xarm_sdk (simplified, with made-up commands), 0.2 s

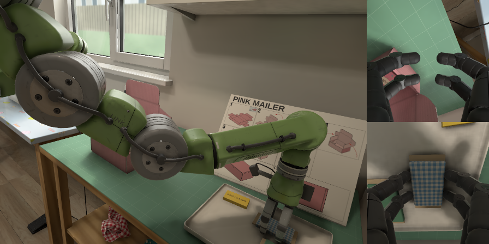R 501 -526 19, 0 0 -100, 100 5 0, 50, tips 19 -33 146, 18 33 146, -18 32 146, -18 -33 146. L 404 227 133, 10 4 -99, 48 87 8, 21, tips 19 19 131, 18 -18 130, -18 -19 130, -18 19 130. Base. Camera 8 -584 417, 75 57 -33, 63 -77 9
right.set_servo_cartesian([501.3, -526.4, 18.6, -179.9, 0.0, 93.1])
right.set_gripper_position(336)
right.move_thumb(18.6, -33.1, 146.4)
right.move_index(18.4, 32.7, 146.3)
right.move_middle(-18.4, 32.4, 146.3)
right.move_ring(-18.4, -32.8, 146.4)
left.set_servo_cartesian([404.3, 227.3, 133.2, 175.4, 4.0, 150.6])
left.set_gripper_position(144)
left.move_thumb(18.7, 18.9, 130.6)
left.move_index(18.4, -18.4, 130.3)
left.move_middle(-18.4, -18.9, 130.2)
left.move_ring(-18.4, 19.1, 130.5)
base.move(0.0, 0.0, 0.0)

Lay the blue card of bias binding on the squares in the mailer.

right.set_servo_cartesian([501.2, -526.2, 17.8, -179.9, -0.1, 93.1])
right.set_gripper_position(216)
right.move_thumb(18.7, -18.6, 143.1)
right.move_index(18.4, 13.0, 141.6)
right.move_middle(-18.4, 12.6, 141.6)
right.move_ring(-18.4, -11.5, 141.2)
left.set_servo_cartesian([404.3, 227.0, 133.3, 175.4, 4.0, 150.6])
left.set_gripper_position(145)
left.move_thumb(18.9, 18.9, 130.6)
left.move_index(18.4, -18.6, 130.5)
left.move_middle(-18.4, -18.7, 130.3)
left.move_ring(-18.4, 19.2, 130.4)
base.move(0.0, 0.1, 0.0)
